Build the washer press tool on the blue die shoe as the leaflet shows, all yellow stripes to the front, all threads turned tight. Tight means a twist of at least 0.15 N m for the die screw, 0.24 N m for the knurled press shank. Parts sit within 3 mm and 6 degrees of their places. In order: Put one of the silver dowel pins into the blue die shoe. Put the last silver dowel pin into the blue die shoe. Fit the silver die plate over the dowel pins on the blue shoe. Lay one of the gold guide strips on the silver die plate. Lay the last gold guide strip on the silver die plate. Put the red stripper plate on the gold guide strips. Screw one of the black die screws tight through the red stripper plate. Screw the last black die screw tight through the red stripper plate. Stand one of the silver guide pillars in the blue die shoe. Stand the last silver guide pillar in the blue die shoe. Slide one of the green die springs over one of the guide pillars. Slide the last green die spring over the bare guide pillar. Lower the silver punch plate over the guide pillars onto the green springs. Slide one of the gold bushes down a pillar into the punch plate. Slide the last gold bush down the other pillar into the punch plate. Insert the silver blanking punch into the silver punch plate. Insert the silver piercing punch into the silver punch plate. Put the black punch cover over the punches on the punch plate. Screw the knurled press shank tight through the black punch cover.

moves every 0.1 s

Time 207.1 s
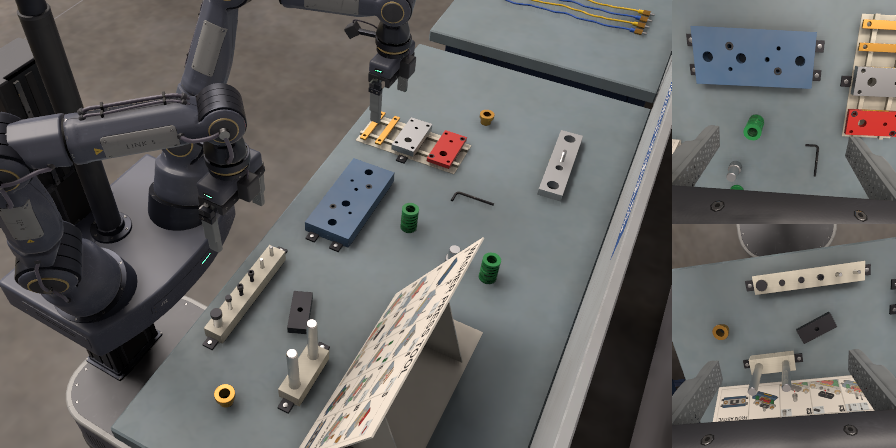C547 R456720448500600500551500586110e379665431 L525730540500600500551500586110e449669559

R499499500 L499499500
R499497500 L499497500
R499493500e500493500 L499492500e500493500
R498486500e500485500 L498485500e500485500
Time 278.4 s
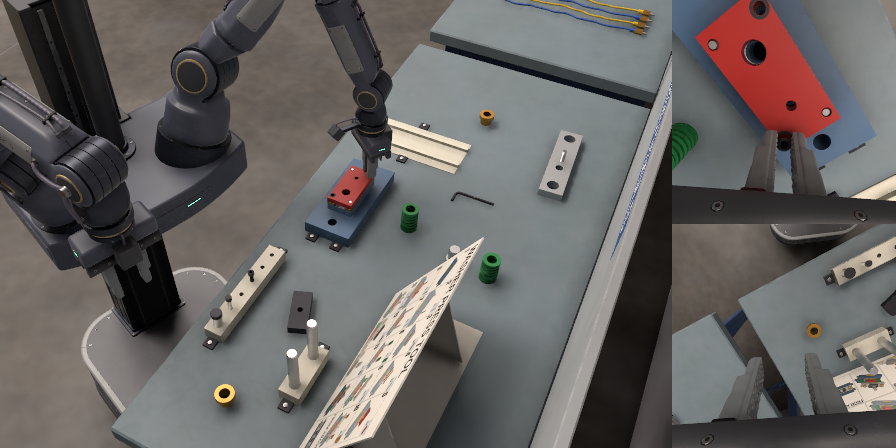C547 R421713410500600500577500564036e357636451 L517779541500600500472500596012e486649552

L499500500500556500500
L499500500500557500500
L499500500500557500500
L499500500500556500500
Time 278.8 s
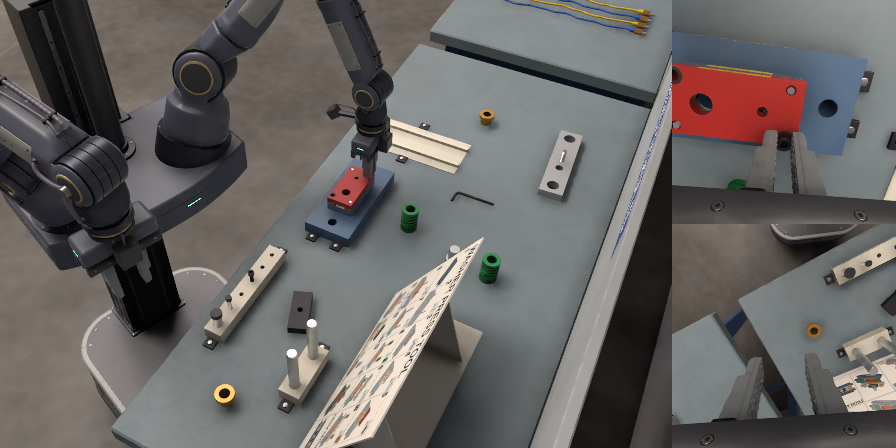C547 R421713410500600500577500564036e357636451 L517779541500600500553500585012e486650559

L499500500500556500500
L499500500500556500500
L499500500500556500500
L499500500500556500500
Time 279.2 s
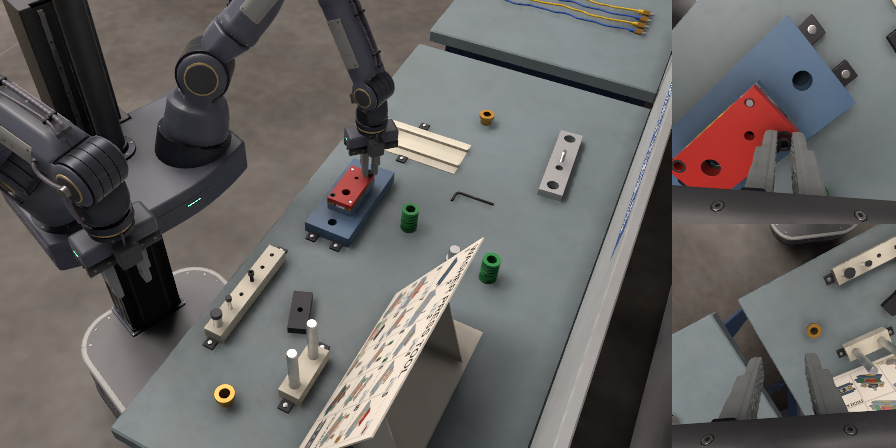C547 R421713410500600500577500564036e357636451 L517779541500600500596500526012e487652565

L499500500500554500500
L499500500500556500500
L499500500500556500500
L499500500500554500500
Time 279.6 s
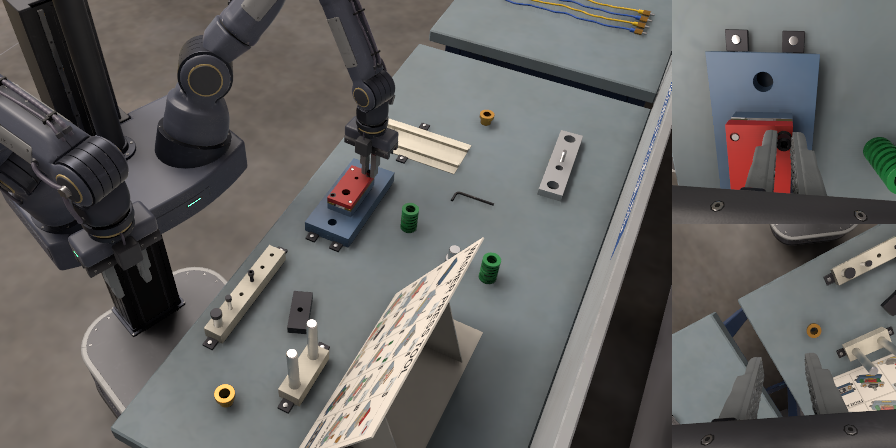C547 R421713410500600500577500564036e357636451 L517779541500600500579500438012e487654570

L499500500500556500510e502507515
L499500500500556500500
L499500500500551500500
L499500500500532500500
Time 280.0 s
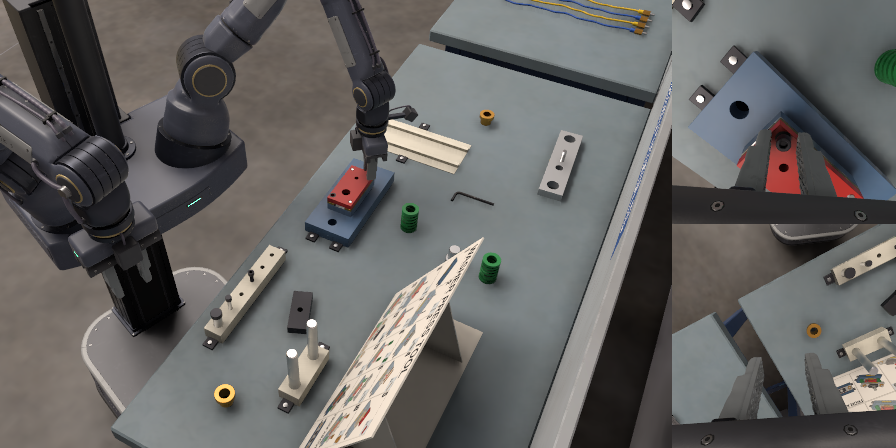C547 R421713410500600500577500564036e357636451 L517779541500600500513500401022e488657576

hold
hold
hold
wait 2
L499499500500477499500
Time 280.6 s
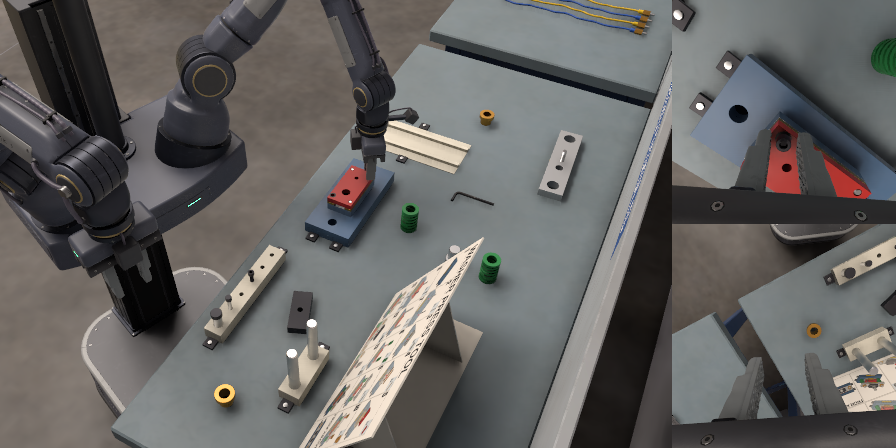C547 R421713410500600500577500564036e357636451 L517779541500600500509500400022e488657577

L499499500500454499500
L499499500500446500500
L499499500500445500500
L499499500500444500500
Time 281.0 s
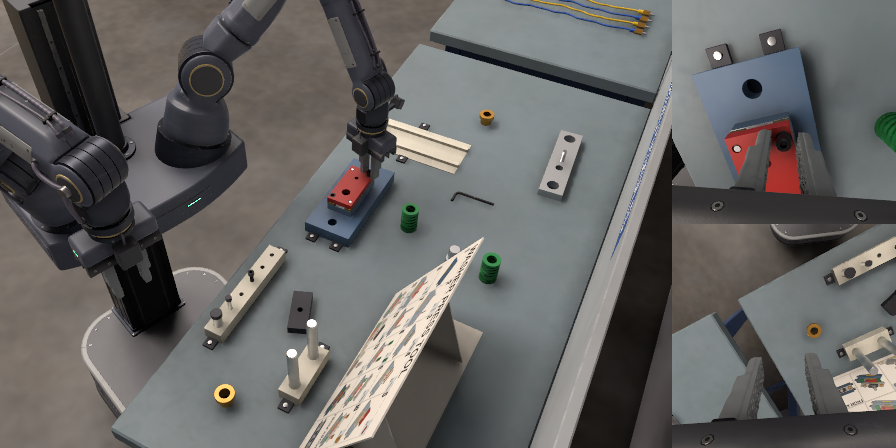C547 R421713410500600500577500564036e357636451 L517779541500600500568500426022e488655571

L499499501500444500500
L499499501500446500500e500496491
L499499500500445500500
L499499500500445500500
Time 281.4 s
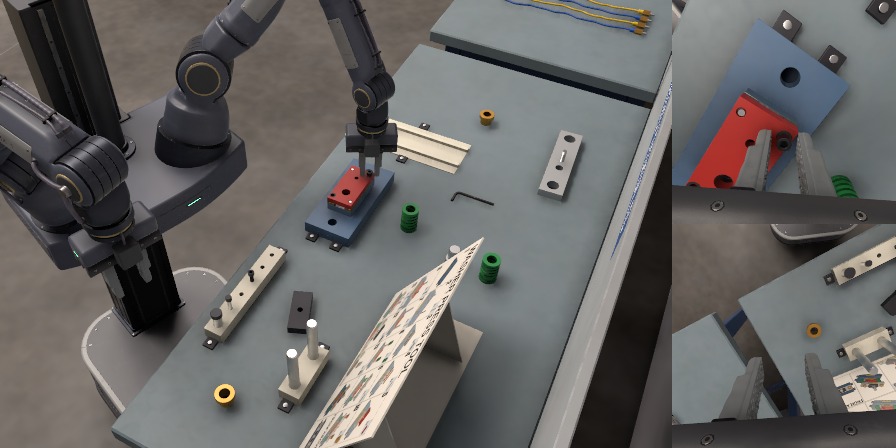C547 R421713410500600500577500564036e357635451 L517779541500600500599500511022e487653566

L499499500500444500500
L499499500500446500500
L499499501500445500500
L499499501500446500500
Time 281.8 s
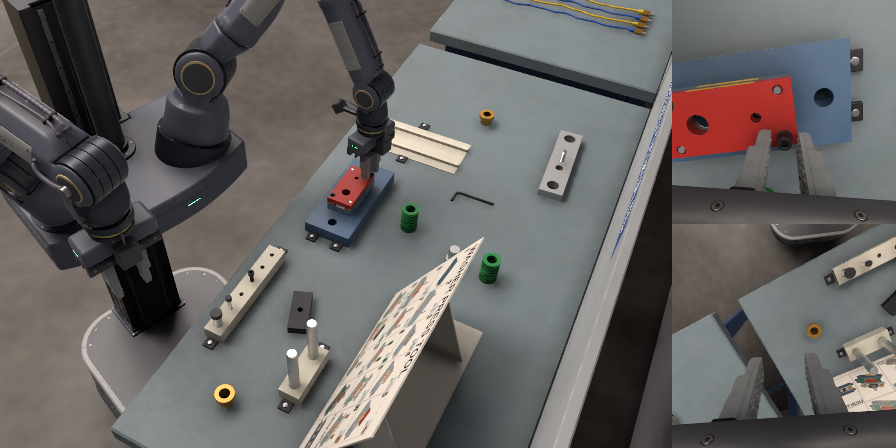C547 R421713410500600500577500564036e357635451 L517779541500600500558500582022e487651560

L499499500500445500500
L499499500500445500500
L499499500500445500500
L498500500500445500500
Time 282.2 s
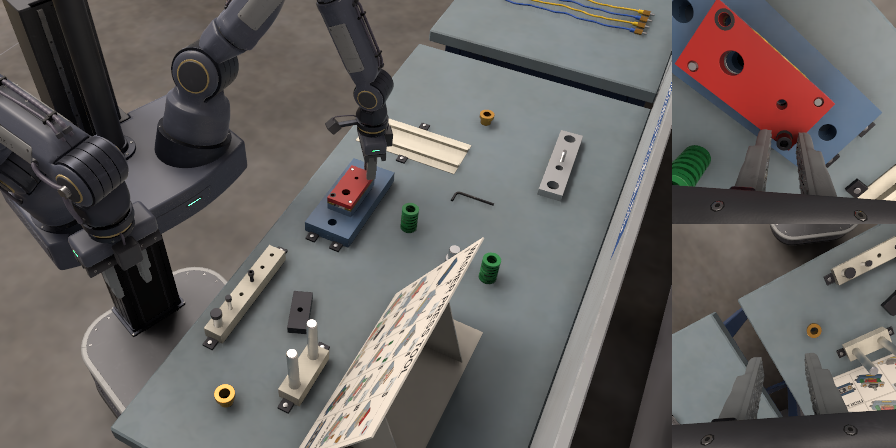C547 R421713410500600500577500564036e357635451 L517779541500600500477500597022e486649553

L498500500500446500500e499499486
L499499501500445500500
L499499501500446500500
L499499500500445500500
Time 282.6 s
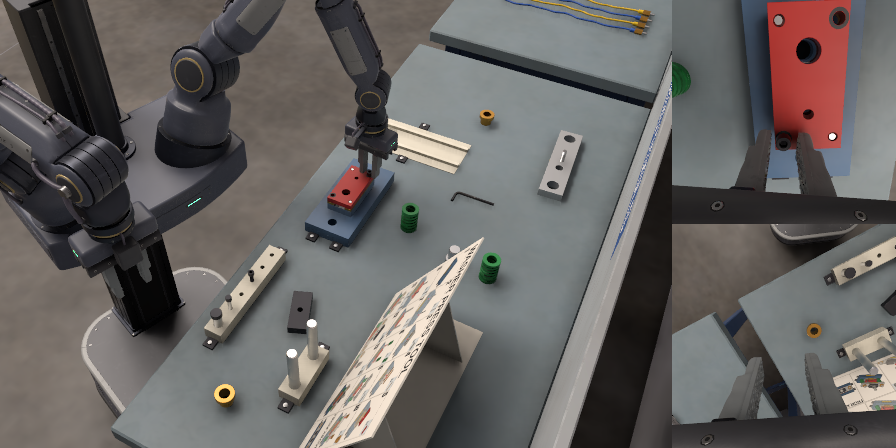C547 R421713410500600500577500564036e357635451 L517779541500600500413500549022e485649547

L499499500500445500500
L499500500500445500500
L499500500500445500500
L499499500500446500500e498502483
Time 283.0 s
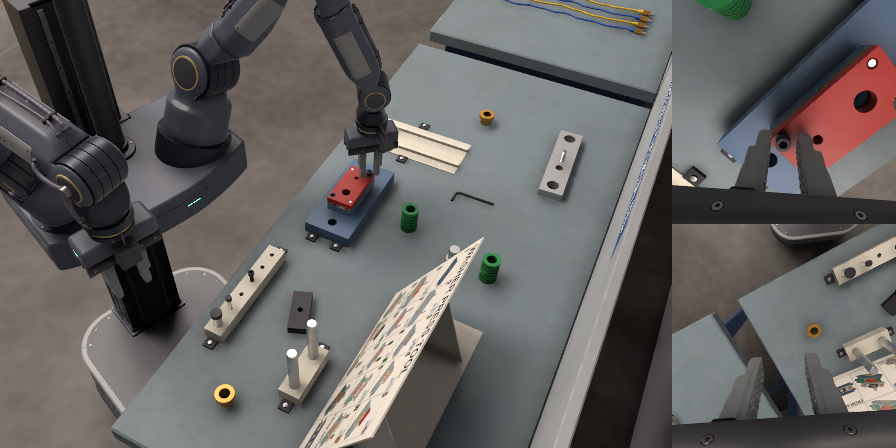C547 R421713410500600500577500564036e357635451 L517779541500600500406500467022e484649538

L499499501500446500478
L499499501500445500500
L499500500501450500500
L500500500501469500500
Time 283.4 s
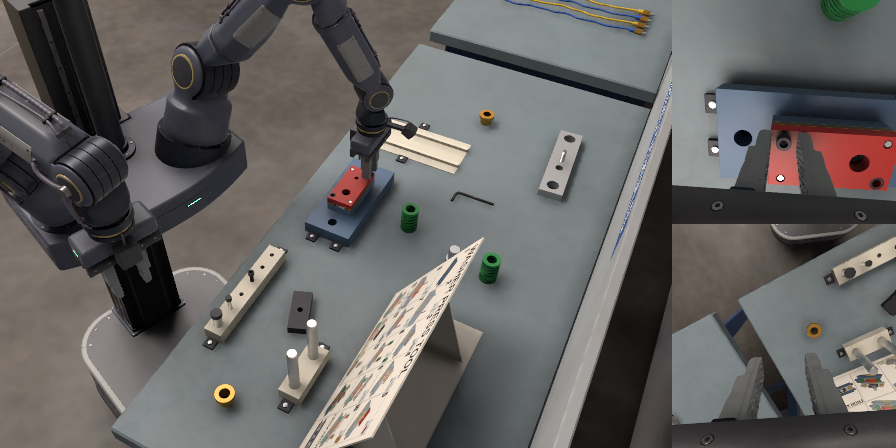C547 R421713410500600500577500564036e357636451 L517779541500600500459500409022e483651530

L499499500500490500500
hold
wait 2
L499499500500500500500
hold
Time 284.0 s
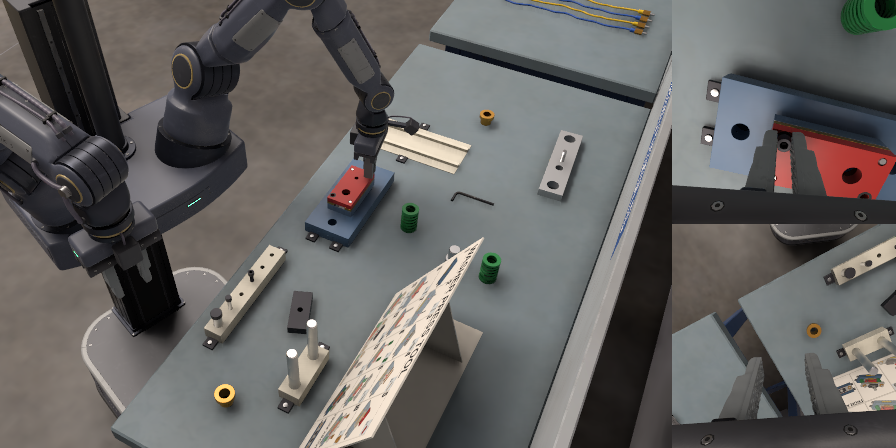C547 R421713410500600500577500564036e357636451 L517779541500600500467500405012e483651529

hold
L499499500500523500500
L499499500500547500500
L499499500499555500500e503496525
